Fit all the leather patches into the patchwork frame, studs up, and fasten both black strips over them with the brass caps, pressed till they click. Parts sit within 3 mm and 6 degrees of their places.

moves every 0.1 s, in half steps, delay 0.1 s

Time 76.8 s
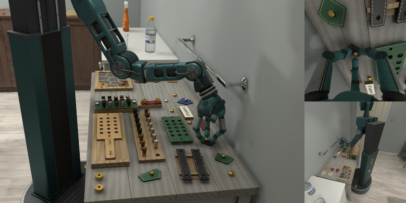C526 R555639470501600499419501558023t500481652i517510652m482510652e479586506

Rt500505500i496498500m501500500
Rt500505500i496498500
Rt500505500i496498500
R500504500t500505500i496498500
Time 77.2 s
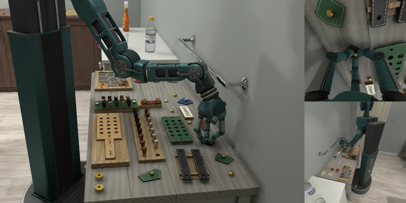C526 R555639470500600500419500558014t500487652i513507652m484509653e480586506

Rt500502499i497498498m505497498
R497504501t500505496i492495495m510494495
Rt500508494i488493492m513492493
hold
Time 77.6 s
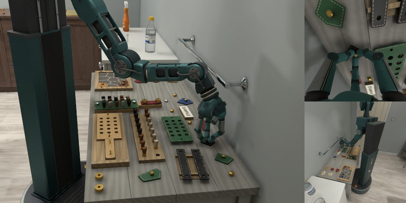C526 R555639470500600500419500558008t500489652i511506652m488507651e480586506

Rt500506497i492495495m506496497
R500498500t500505498i493496496m505497497
R500496500t500504498i493496497m505497498
R500490500499500497500i493496497
R500482500497500493500m504497498
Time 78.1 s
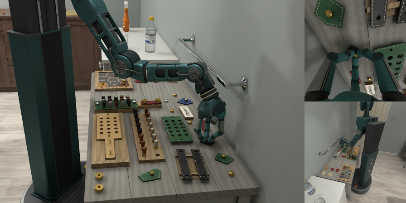C526 R555639470500600500419500558008t500490651i511506651m489507651e480586506

R498474503493500484500
R496466507487500471500
R490454517481498458500
R480444533477496449500
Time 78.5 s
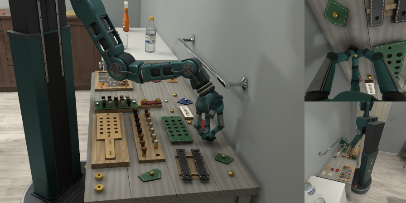C526 R555634471512599495419513558008t500489651i511506652m488507651e474590509

R467446566485492463500
R456458597498486485500
R450478614502482497500
R445494619503482502500
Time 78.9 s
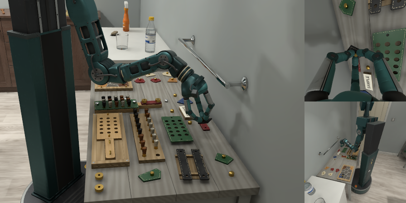C526 R548622486537592487422539549008t500489651i511506652m488507651e451599520

R442502619505482508500
R440502618507482511500
R439502617508480519500i494495497
R437500616508480526500t500504499i494495497
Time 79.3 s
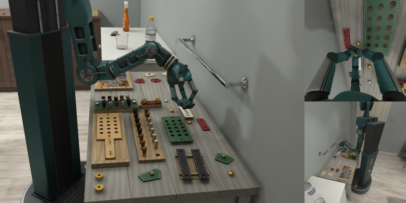C526 R537622508535593494416534541008t500489651i511506652m488507651e442601524

R435500615506480529500i494495496
R435502615505480531500i494495496
R434502614500478531500t500504498i494495496
R429500614500478528500i494495497
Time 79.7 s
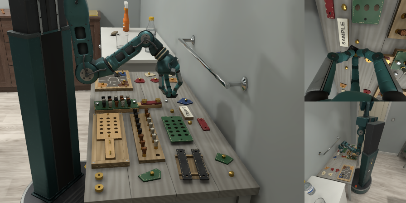C526 R523622533518598501406517529008t500489652i511506652m488507651e440601526

R427500613498478522500i494495497
R426500612497478517500i494495496
R422500610498476511500i494495496
R420502610501476505500i494495496
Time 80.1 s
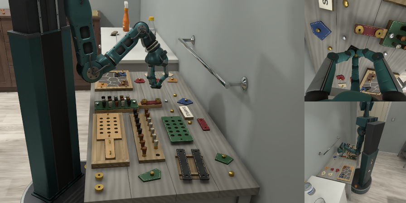C526 R508622556502600500401502514008t500489652i511506652m488507651e442601529

R418502609501476503500i494495496
R417502607501476503500i494495496
R415500605501476503500i494495496
R414502604501476503500i494495497m504498498
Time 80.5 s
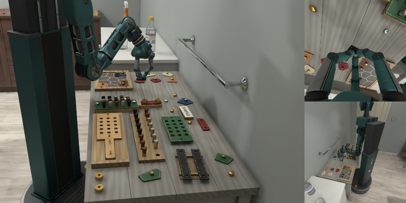C526 R491623578501600499400501496008t500489652i511506652m488507651e440601533

R415508603501478503500i494494497
R420518594502480501500i494494497
R439536571502484501500i494494496
R459550545502490501500i494494496
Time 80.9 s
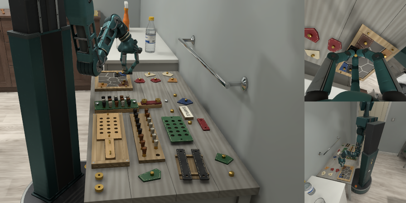C526 R473624599501600499402500480008t500489652i511506652m488507651e439599541

R479548523i494494496
R493534508501498503500i494494496
R499516502i494494496
R500504500i494494496
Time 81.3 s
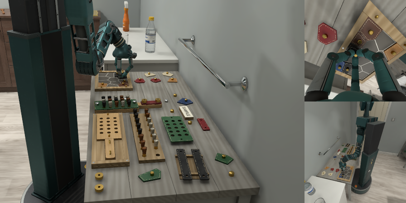C526 R468633605500600499403500476008t500489652i511506652m488507651e438600541

Ri494494496
Ri494494496
Ri494494496
Ri494494496
Ri494494496
Ri494494496
Ri494494496
Ri494494496
Ri494494496m503498498
R499502502i494494496
R500502504501498498500i494494496
R500504504i495494496
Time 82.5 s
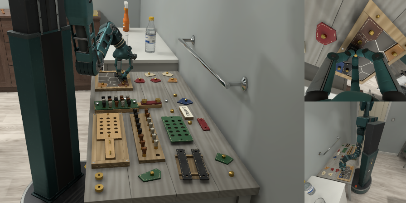C526 R467634605499600500403499475008t500489652i511506652m488507651e438600541

R499504502500498500500t500503498i497495497m501499499
R499506502i497495498m501499500
R500508500i496495498
R500508500i496495498
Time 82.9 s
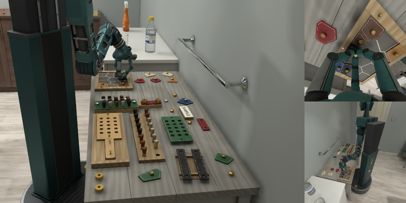C526 R467635606500600500403500474009t500489651i511506652m487507651e438600540

R500508500i496496497
R503506499t500502499i497496497m503498498
R505504496i497496498
R505502496i498496498
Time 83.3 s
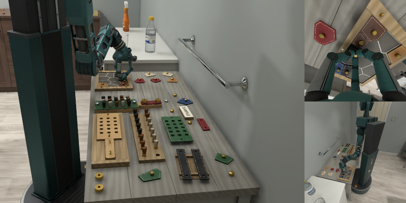C526 R468637606500600500403500474008t500490651i510506651m487508652e438600540

R505502496i498497498m504497498
Ri498497498
R501502498i497496498
Rt500502499i497496498m506496497
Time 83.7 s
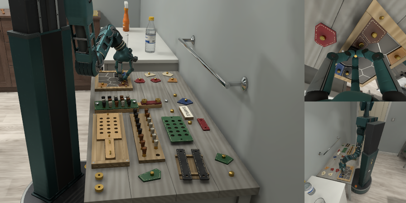C526 R468637605500600500403500474007t500490651i510506651m487508651e438600539

Rt500503499i496496498m507496497
Ri496496498
Ri496496498
Rt500502499i497497498m505497497
Rt500501499i499499499m502499499
R501500498t500499500i501500500m499500500
Rt500498500i501501500m499501500
R500498500t500498500i502501500m498501500
R500494500t500497500i502501500m498501500
R499490502t500492500i506503500m495503500
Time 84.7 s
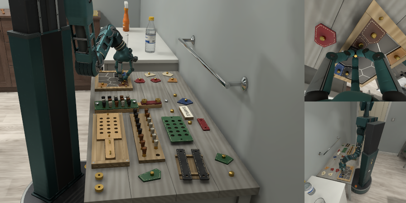C526 R468637605500600500403500474011t500488651i511507651m485509652e438600539

R500482500t500489501i509505501m493504501
R501472498t500490501
R511454490500502500500i506503501m497502500
R526440476500506500500
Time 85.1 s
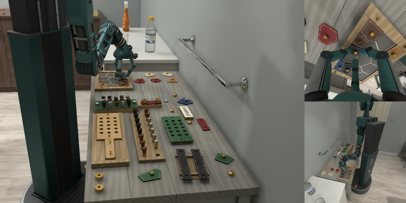C526 R469632605500600500403500474029t500477652i519511652m479512652e438600540

R553450448500514500500t500499500
R577468423500520500500
R589486407498522499500
R590496400498522499500
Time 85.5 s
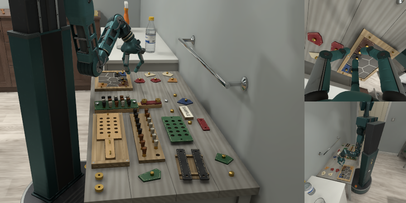C526 R481623593500600501401500485032t500476652i521512652m479512652e440600539

R590502398498524499500
R588502397498524499500
R585500394499524497500
R583502393499524497500
